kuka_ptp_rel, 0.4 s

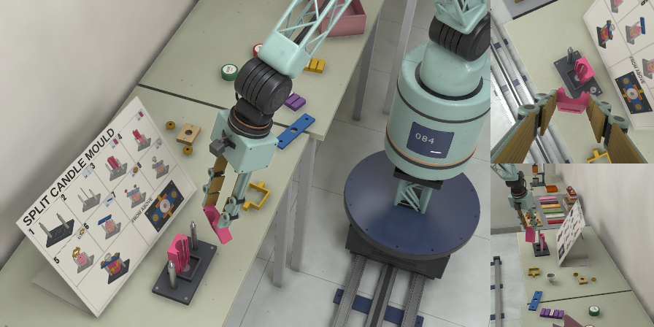R joints 25 31 97 -7 33 17, 814 -398 208, 26 -20 -95, -60 -80 0, 54. Torso joints 25. Base. Camera 1635 -8 1419, -61 -24 -76, -37 93 0

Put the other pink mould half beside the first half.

PTP_REL {A1 -3.82, A2 2.22, A3 -3.20, A4 -13.00, A5 4.46, A6 28.47}
GRIP(45.3)
